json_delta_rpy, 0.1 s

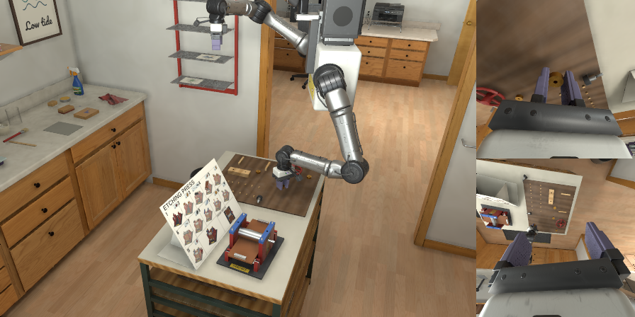R 544 -87 699, 0 0 -100, 0 -100 0, 94. L 206 203 97, 1 -1 -100, 85 53 1, 24. Base. Camera 345 1841 1195, 4 -86 -50, -100 -5 1

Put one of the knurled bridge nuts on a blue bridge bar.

{"left": {"position": {"x": 11.5, "y": 19.0, "z": 6.3}, "rotation": {"roll": -0.2, "pitch": 0.1, "yaw": 3.4}, "grip": 0.00}}
